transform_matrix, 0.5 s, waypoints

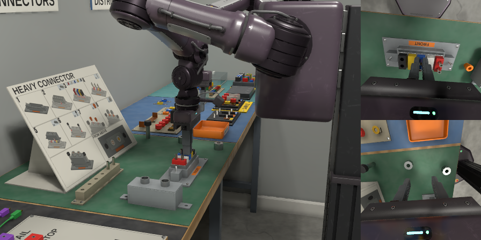R 372 -234 132, 0 0 -100, -100 0 0, 47. L 326 4 66, 0 0 -100, 0 100 0, 7. Base. Camera 11 1108 464, 28 -92 -26, -96 -29 0
right matrix: -0.004 -1.000 0.002 0.372 -1.000 0.004 0.002 -0.234 -0.002 -0.002 -1.000 0.132; gripper: 0.047
left matrix: -1.000 0.003 -0.001 0.326 0.003 1.000 0.002 0.004 0.001 0.002 -1.000 0.066; gripper: 0.007
base: 0.000 0.000 0.000

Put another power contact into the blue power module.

right matrix: -0.004 -1.000 0.002 0.372 -1.000 0.004 0.001 -0.234 -0.001 -0.002 -1.000 0.132
left matrix: -1.000 0.004 -0.004 0.326 0.004 1.000 0.002 0.004 0.004 0.002 -1.000 0.066; gripper: 0.022
